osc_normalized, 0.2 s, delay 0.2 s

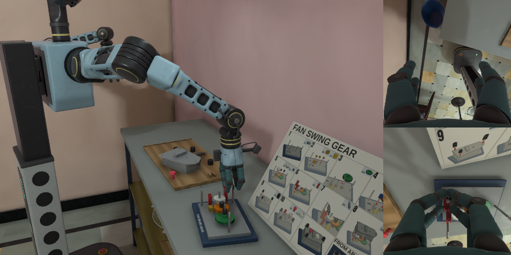R 347 -611 83, 5 -2 -100, -44 -90 0, 0, tips 18 -7 130, 19 7 130, -19 12 131, -19 -15 131. L 342 334 298, 0 0 -100, 0 -100 0, 112, tips 19 66 131, 19 -66 131, -19 -66 131, -19 66 131. Base. Camera -240 -1246 555, 54 78 -31, 82 -57 -1

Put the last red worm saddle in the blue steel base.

[0.000, 0.000, 0.000, 0.000, 0.000, 0.000, 1.00, 0.000, 0.000, 0.000, 0.000, 0.000, 0.000, 0.000, 0.000, 0.000, 0.000, 0.000, 0.000, 0.000, 0.000, 0.000, 0.000, 0.000, 0.000, -1.00, 0.000, 0.000, 0.000, 0.000, 0.000, 0.000, 0.000, 0.000, 0.000, 0.000, 0.000, 0.000, 0.000, 0.000, 0.000]
